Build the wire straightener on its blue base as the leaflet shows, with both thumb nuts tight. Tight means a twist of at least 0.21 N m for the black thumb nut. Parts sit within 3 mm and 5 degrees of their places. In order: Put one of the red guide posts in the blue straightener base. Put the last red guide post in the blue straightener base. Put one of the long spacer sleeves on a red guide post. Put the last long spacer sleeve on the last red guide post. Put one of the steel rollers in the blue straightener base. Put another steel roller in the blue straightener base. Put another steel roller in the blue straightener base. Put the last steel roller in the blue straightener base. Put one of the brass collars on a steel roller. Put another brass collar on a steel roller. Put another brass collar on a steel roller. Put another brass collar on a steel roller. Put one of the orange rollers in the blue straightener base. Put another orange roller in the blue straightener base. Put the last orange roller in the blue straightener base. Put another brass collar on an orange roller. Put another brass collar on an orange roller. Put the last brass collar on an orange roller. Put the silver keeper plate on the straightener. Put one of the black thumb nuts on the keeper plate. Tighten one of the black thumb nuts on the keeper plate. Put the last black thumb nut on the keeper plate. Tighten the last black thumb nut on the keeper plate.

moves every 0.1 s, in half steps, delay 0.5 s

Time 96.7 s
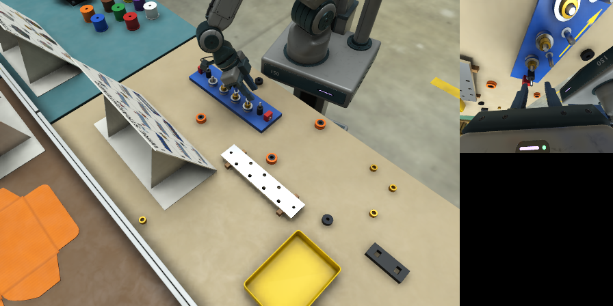C556 R509697440551585488523500597034e526582482

R602514430500484500500
R602516430500486500500
R602518432498488502500e511520451
R602522432498490502500
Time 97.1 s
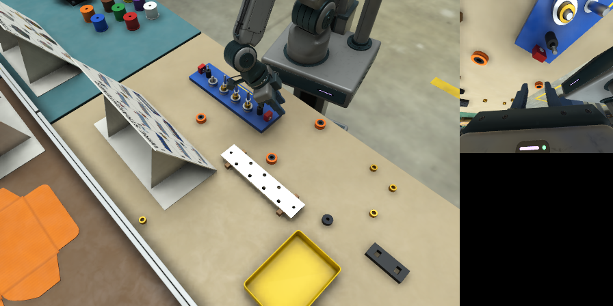C556 R530697425553585497506500600034e532581476

R602524432498492502500
R602528432500494502500
R600530432500496502500
R598530434
